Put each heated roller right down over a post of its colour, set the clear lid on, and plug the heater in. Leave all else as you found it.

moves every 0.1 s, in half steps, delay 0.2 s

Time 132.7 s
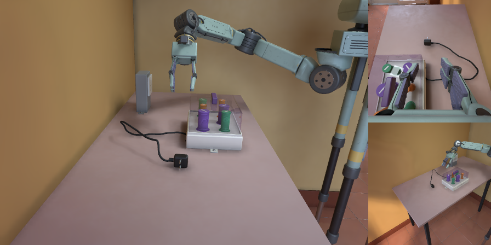C521 R501551467497579438400500506056e572521564

R506544400518504500500
R506544402518504500500e463502414
R503548406518504500500
R503556420514502500500
R502556442510502501500
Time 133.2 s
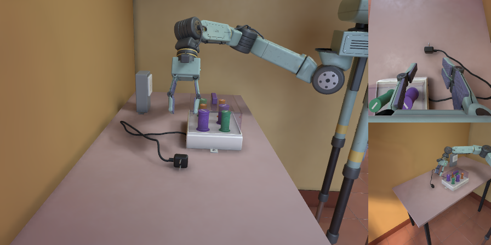C521 R503562441496588452400500508058e562517543

R500546468504502501500
R498532486
R499518496
hold
hold
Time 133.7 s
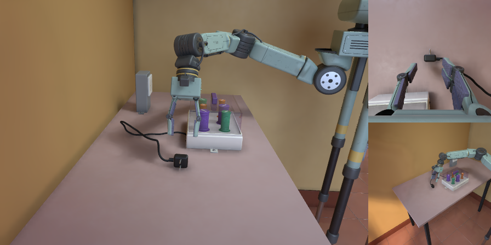C521 R503573430496591458400500510058e557521529

hold
R500510498
R499522494
R499536490
R497542490
R497546490500498500500
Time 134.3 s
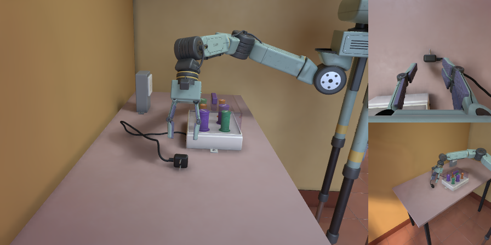C521 R503575429496591458400500510058e557522529

R497542490
R499532492
R499520494500500500468
R498512498
R500506498
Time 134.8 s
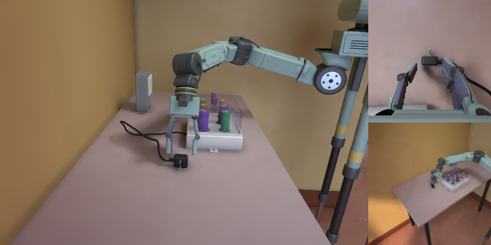C521 R502586426496591458400500509058e555527527

R500502500
hold
hold
R498482502
R494460501498502500500
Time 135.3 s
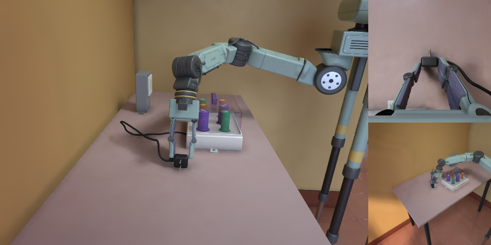C521 R502588426496591458400500509039e554528527

R482428500495506495500
R473408502489510490500
R465402519482514485500
R464410539478520481500
R469434566477522479500
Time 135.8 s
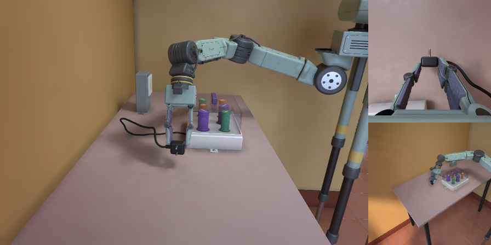C521 R499575426498589455401504512039e555525526

R474452583475522478500
R479466596475522478500
R480472598475522478500
R482478600475522478500
R482480599475522478500
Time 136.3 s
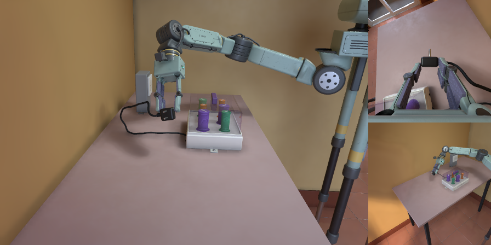C521 R491559443503578437407526528039e558527540

R485482597475522476500e527524566
R489486595477522477500
R493490596477522479500
R497494596475522478500
R499498595475522478500
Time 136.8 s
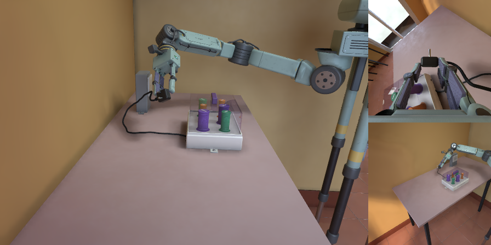C521 R487553469502561421422550537039e565534559

R500498591475522478500
R502502589475522478500
R506504588477522479500
R508508588477522479500
R510508590475522476500
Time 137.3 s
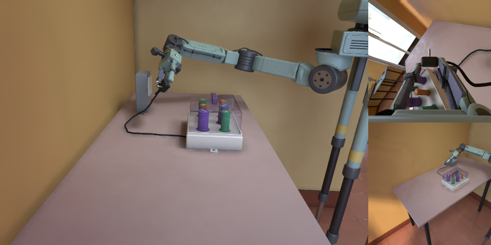C521 R487553494494542409441572537039e576544575

R510512588475522476500
R510512586477520479500
R513514585477520479500e554534534
R514514585477522479500e558530534
R514516587475524478500e560532533
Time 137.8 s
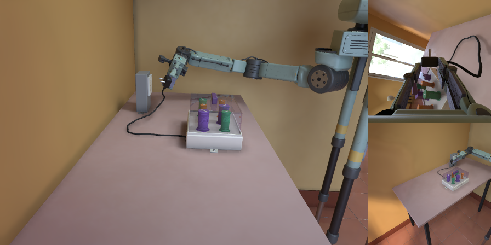C521 R489555515483525405463588530039e589555587

R512516588475522478500e557536524
R513516585477520479500e552532519
R509516582479520479500e548530515
R497522576480520481500e535526509
R485528567482516485500e514522500
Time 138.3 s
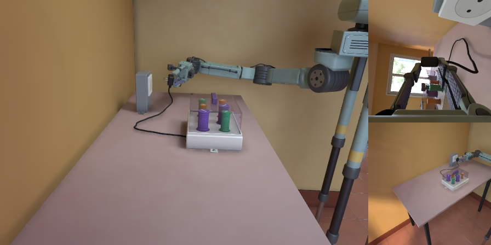C521 R493559540466507406487598512039e604564594

R470534540489510490500e487516490
R459532517495504495500e464506483
R459524502e460500480
R470518500e470502484
R484510502
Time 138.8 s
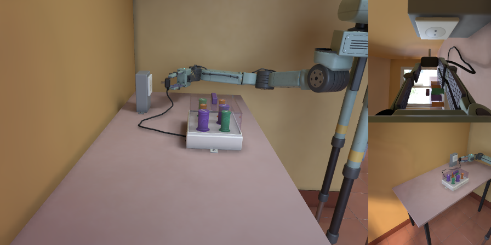C521 R488566554455500411500600500039e604569593

hold
R500500500
hold
hold
hold
hold
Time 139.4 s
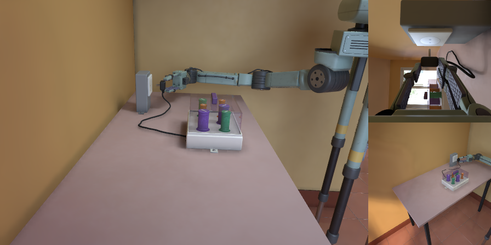C521 R484569554455500411500600500039e600569591

R490500499
R482500500500500498500
R480500499
R484500502
R486500502
R488500500
R490498501
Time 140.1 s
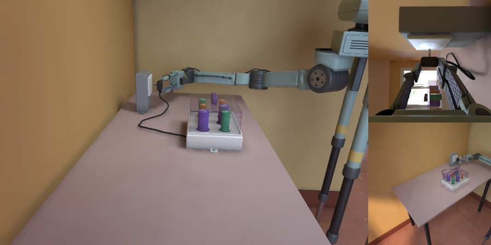C521 R480569554455500411501600500039e596568589

R490498501
R490500501
R488500500
R488500500
R486500500
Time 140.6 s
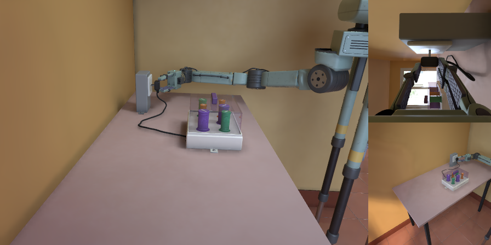C521 R477569554455500411501600500039e593567587

R488500500
hold
hold
hold
R490500499500504502500
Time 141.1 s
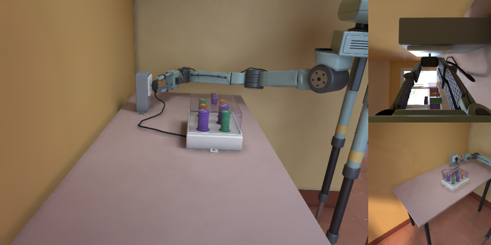C521 R475569554456500410501600500039e590567585

R484500500
R480500499500506500500
R478500499
R476500499500508500500
R478500499
R478500501500508500500
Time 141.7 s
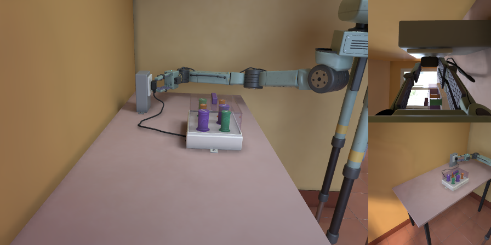C521 R474569554455500411501600500039e588566584

R476500501
hold
hold
R482500500
R490500501500504502500
R496500499
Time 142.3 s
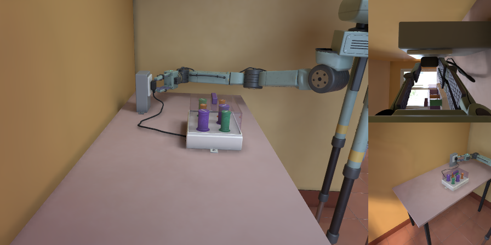C521 R474569554455500411501600500039e588566584

R500500500500502500500
R502498500500500500500
R504498501
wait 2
R500498500500500500500
hold
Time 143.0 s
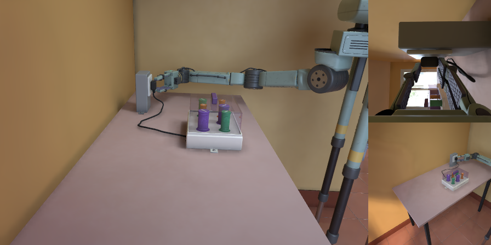C521 R474569554454500411501600500039e589567585

hold
hold
R500500500
hold
hold
hold
R500500500500500500523
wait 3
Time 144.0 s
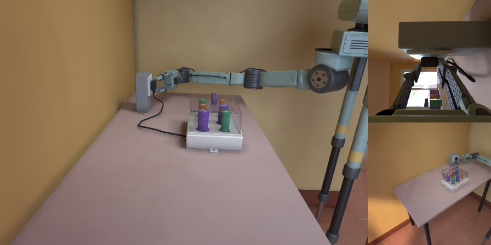C521 R474569554454500411501600499039e589567584

hold
hold
hold
R511500508
R528500520500498502500
